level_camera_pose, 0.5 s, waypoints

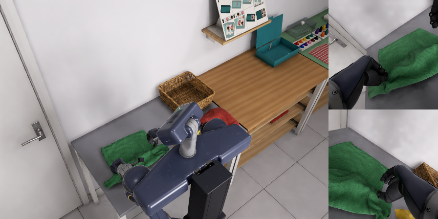R -78 1499 1137, -14 99 0, -56 -8 82, 30, tips 15 24 124, 21 69 125, 4 69 125, -13 70 122, -28 71 109. L -242 1516 958, 2 98 17, 61 13 -78, 0, tips 15 -42 125, 21 -52 126, 3 -50 126, -13 -47 122, -28 -49 109. Base. Camera 2389, 0 73 69, 100 0 0
R480875534486599500444492582030t500500500i500500500m500500500r500500500l500500500 L439879490502598517561513422000t500500500i500500500m500500500r500500500l500500500 B500500500

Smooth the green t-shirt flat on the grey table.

R487871537489599499433494574031t500499500i500501500 L442877485502598520550517415000t503475490i498515494m501507496r500499500
